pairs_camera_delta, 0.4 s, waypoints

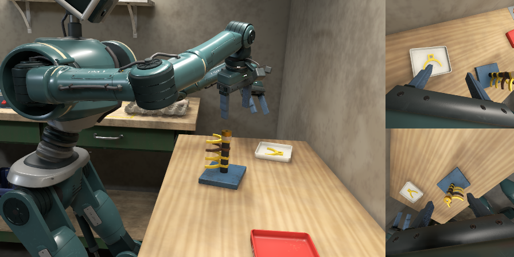R 120 -56 964, 2 85 53, -72 38 -58, 80. L 253 -67 1295, 29 93 -25, -66 0 -75, 80. Base. Camera 441, 4 -96 -27

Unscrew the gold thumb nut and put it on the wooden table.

R: position x=-6 y=+23 z=+82 rotation rx=-15.3 ry=+24.9 rz=+14.2 | L: position x=+69 y=+73 z=+16 rotation rx=+11.1 ry=-17.6 rz=-2.6 | base forward=+0 left=+0 turn_left=+0.0
